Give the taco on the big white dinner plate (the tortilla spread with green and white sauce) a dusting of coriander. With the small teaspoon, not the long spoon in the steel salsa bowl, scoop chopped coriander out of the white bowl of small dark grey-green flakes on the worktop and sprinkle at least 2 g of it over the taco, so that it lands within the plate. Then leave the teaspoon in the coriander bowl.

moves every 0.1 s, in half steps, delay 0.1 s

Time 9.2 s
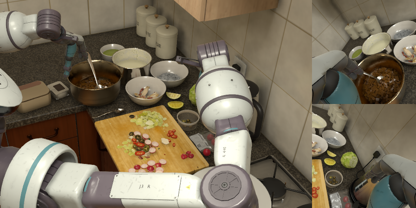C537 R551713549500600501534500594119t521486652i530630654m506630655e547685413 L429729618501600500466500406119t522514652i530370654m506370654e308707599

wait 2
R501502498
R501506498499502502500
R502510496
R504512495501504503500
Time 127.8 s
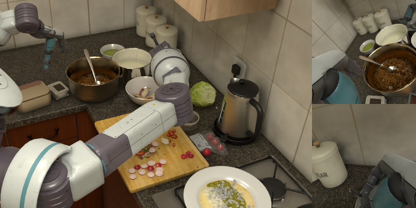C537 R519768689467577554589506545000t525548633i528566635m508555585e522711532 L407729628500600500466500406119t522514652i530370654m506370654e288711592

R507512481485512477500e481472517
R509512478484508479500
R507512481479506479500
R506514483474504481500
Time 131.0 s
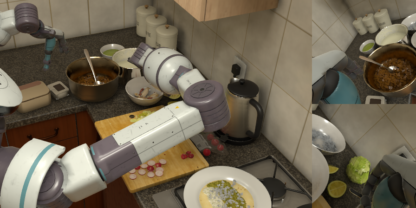C537 R528755606523597489575490566000t525548633i528566635m508555585e542683494 L407729628501600500466500406119t522514652i530370654m506370654e288711592

R513506386497492501500
R513508386497492501500
R513508386497492501500e535552382
R516506385497492501500
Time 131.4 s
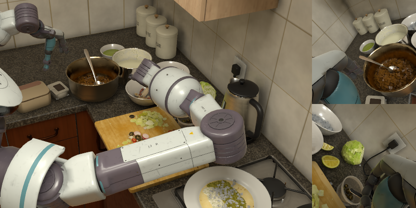C537 R530756583524597490570490571000t525548633i528566635m508555585e552691471 L407729628501600500466500406119t522514652i530370654m506370654e288711592

R518510384497494501500
R519510387496494503500
R517512386498494504500
R519512387498494504500
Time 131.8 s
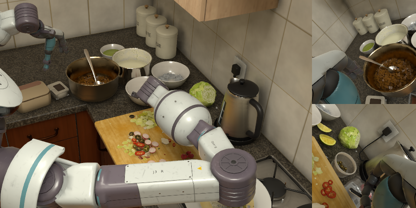C537 R533758559524597490566491574000t525548633i528566635m508555585e556703445 L407729628501600500466500406119t522514652i530370654m506370654e288711592

R520512385499494506500
R520512385498494508500
R517510386500492509500
R511504394502492510500
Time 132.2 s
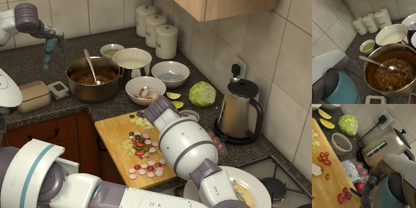C537 R537761535520598492563493578000t525548633i528566635m508555585e553718415 L407729628501600500466500406119t522514652i530370654m506370654e288711592

R504496404506494512500
R498486417510494520500e434552384
R497476428516494528500
R500470440520496532500
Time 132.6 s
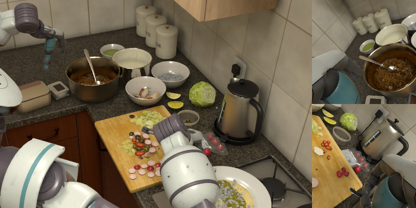C537 R537759516509600499559495581000t525548633i528566635m508555585e540732388 L407729628501600500466500406119t522514652i530370654m506370654e288711592

R500472449521496535500e436546427
R503470457521496535500e441528434
R506470461519496534500e448528446
R507470463519496534500e453536459 Le498494499
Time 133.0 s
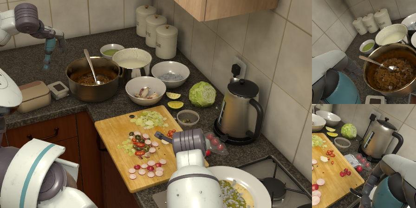C537 R536753506486598514557496582000t525548633i528566635m508555585e526741370 L407729628500600500466500406119t522514652i530370654m506370654e288711592

R509474467521496535500e456524463
R513476469521494535500e458510462
R515480469519492534500
R517482475519492534500
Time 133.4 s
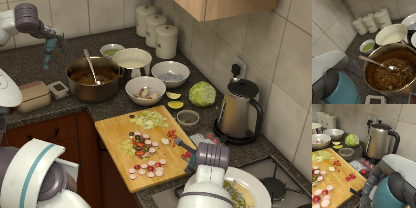C537 R537746499460587528554497584000t525548633i528566635m508555585e515747361 L407729628500600500466500406119t522514652i530370654m506370654e288711592

R518488477519492534500e479516488
R518490477519490534500e481504484
R520492476519490534500e485514490
R522492477519490534500
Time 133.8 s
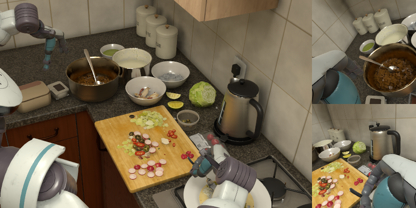C537 R540743494439571536549497587000t525548633i528566635m508555585e511750358 L407729628500600500466500406119t522514652i530370654m506370654e288711592

R524494478517488533500e500512504
R526496479515488534500e505492503
R527496480512486535500
R529498481512486535500
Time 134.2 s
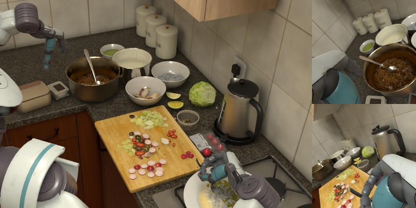C537 R544741490423552538543498590000t525548633i528566635m508555585e511751359 L407729628500600500466500406119t522514652i530370654m506370654e288711592

R530498484510486534500
R527500486508488529500
R520500490507490523500
R510500494505494513500
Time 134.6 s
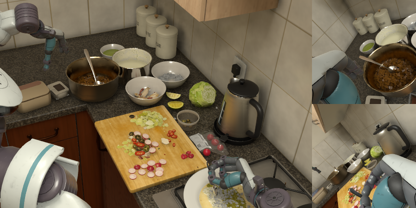C537 R549740486411531533534500594000t525548633i528566635m508555585e515752363 L407729628500600500466500406119t522514652i530370654m506370654e288711592

hold
hold
hold
hold
R488492525496500494500e510496507
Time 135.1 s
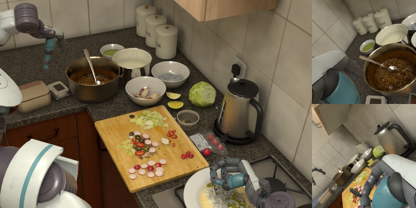C537 R550740486409527532533499595000t525548633i528566635m508555585e516753364 L407729628500600500466500406119t522514652i530370654m506370654e288711592

R475482552494502488500
R462474579493504483500
R457472593492506480500
R456474601490508480500e542460532
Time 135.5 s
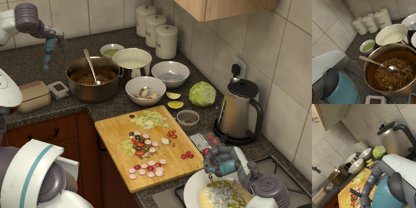C537 R545736498412536532534501594000t525548633i528566635m508555585e520750366 L407729628500600500466500406119t522514652i530370654m506370654e288711592

R459480602492510480500e544460537
R462486606494510481500e545458540
R464494607494512481500e547452545
R466500608493514483500e547450550
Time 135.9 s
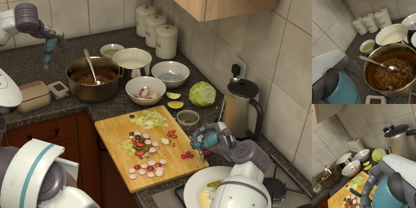C537 R537733520420550533539502592000t525548633i528566635m508555585e529741374 L407729628500600500466500406119t522514652i530370654m506370654e288711592

R466504608494514486500e547450554
R467504609495514487500e547452563
R472508609495514487500e547454572
R474504609495512487500e548456585
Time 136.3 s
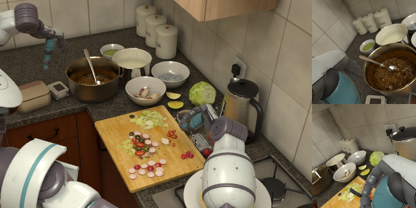C537 R530734542428559537547502588000t525548633i528566635m508555585e540730386 L407729628500600500466500406119t522514652i530370654m506370654e288711592

R475506610494512486500
R476504613495514487500
R479508612494514488500
R479508612494512488500
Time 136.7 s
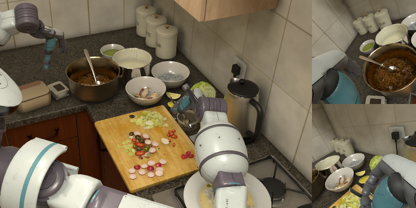C537 R525736565437567539554502584000t525548633i528566635m508555585e550720405 L407729628500600500466500406119t522514652i530370654m506370654e288711592

R482506611494512488500
R483506614494512488500
R483508614494512488500
R483508612494512490500e507460623
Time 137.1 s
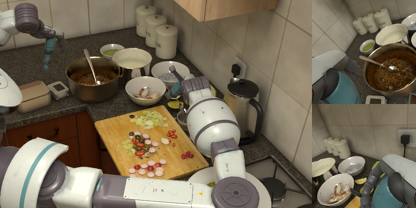C537 R522737589445573540560502580000t525548633i528566635m508555585e556713430 L407729628500600500466500406119t522514652i530370654m506370654e288711592

R485506613494514490500e501460623
R487506614496514489500e493464624
R487508614495512491500e487470623
R489508615495512491500e480472624
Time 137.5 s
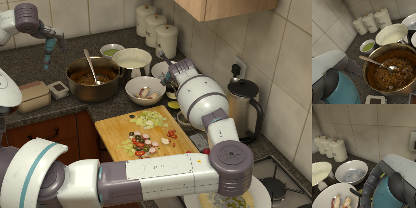C537 R519739612452578540566502575000t525548633i528566636m508555585e556705455 L407729628500600500466500406119t522514652i530370654m506370654e288711592

R490510613494512490500e473474625
R490510613494512490500e467476618
R492508614495512493500e460478619
R494510613495512493500e455486616
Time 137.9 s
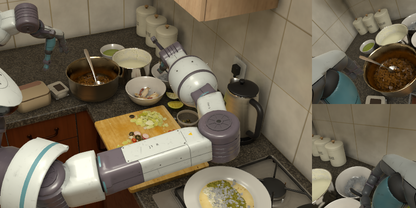C537 R517741636459583539571502570000t525548633i528566636m508555585e551699481 L407729628500600500466500406119t522514652i530370654m506370654e288711592

R496508614496510494500e449490613
R497516612496510494500e445498609
R501520612496512494500e438500610
R502526610496512494500e432508607
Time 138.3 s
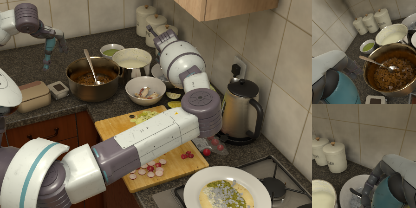C537 R516745662465586538576503565000t525548633i528566636m508555585e537698510 L407729628500600500466500406119t522514652i530370654m506370654e288711592

R503532608498510495500e427514605
R505546600498510495500e426526597
R505558587498508495500e429536586
R504562555502506496500e456536554
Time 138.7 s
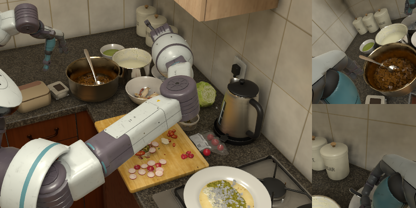C537 R517753683469588537579502561000t525548633i528566636m508555585e522703531 L407729629500600500466500406119t522514652i530370654m506370654e288711592

R503570521504504500500e486534520
R507560499
R508550493503502499500 L502498496
R512538490497502496500
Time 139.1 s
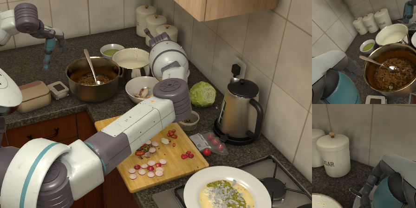C537 R517765685470587539580502560000t525548633i528566636m508555585e520708534 L407729628500600500466500406119t522514652i530370654m506370654e287711592

R514534489495500493500
R514520489492500489500 L499500502
R510514489488502488500
R504506491486504482500
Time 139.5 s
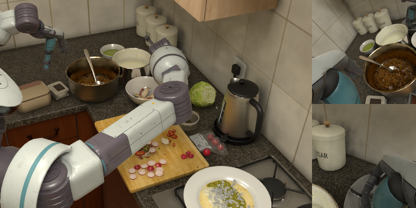C537 R520771683476591534581500559000t525548633i528566635m508555585e520710534 L407729628500600500466500406119t522514652i530370654m506370654e288711592

R503506495485504481500
R501506498487502485500
R500504500492500489500
hold
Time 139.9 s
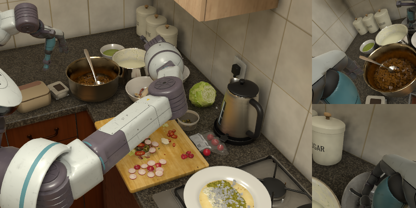C537 R521773682486595527581496558000t525548633i528566635m508555585e517708537 L407729628500600500466500406119t522514652i530370654m506370654e288711592

R501500498
hold
hold
R500500500
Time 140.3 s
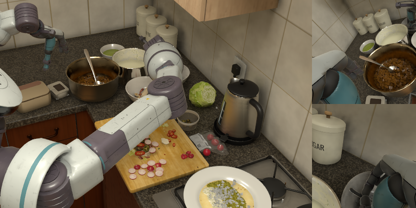C537 R521773681487596526581495558000t525548633i528566635m508555585e516708537 L407729628500600500466500406119t522514652i530370654m506370654e288711592

hold
hold
hold
hold
